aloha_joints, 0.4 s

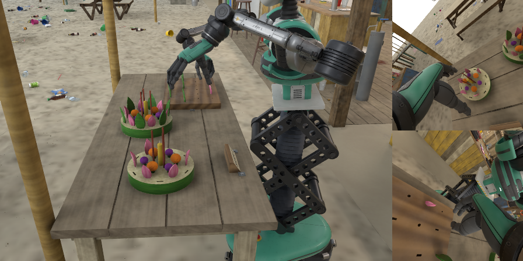R joints 98 51 -101 94 126 -102 -142, 393 -203 106, -4 25 -97, -100 -2 4, 21, tips 15 29 124, 24 65 125, 6 65 126, -10 40 66, -22 39 60. L joints 83 113 -52 136 86 -78 47, 349 400 281, -1 0 -100, -94 -34 0, 96, tips 15 12 123, 21 -106 124, 4 -106 125, -13 -107 122, -28 -104 102. Torso joints 258. Base. Camera 167 1364 612, 15 -88 -45, -99 -17 0
[1.447, 1.978, -0.900, 2.375, 1.501, -1.370, 0.817, 1.00, 0.015, 0.012, 0.123, 0.021, -0.106, 0.124, 0.004, -0.106, 0.125, -0.013, -0.107, 0.122, -0.028, -0.104, 0.102, 1.713, 0.895, -1.762, 1.639, 2.201, -1.785, -2.481, 0.22, 0.015, 0.029, 0.124, 0.024, 0.065, 0.125, 0.006, 0.065, 0.126, -0.010, 0.040, 0.066, -0.022, 0.039, 0.060, 0.258, 0.000, 0.000, 0.000]

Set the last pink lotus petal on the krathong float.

[1.446, 1.978, -0.900, 2.374, 1.500, -1.370, 0.818, 1.00, 0.015, 0.012, 0.123, 0.021, -0.106, 0.124, 0.004, -0.106, 0.125, -0.013, -0.107, 0.122, -0.028, -0.104, 0.102, 1.685, 0.901, -1.776, 1.581, 2.167, -1.914, -2.622, 0.22, 0.015, 0.029, 0.124, 0.024, 0.065, 0.125, 0.006, 0.065, 0.125, -0.010, 0.040, 0.066, -0.021, 0.039, 0.059, 0.258, 0.000, 0.000, 0.000]
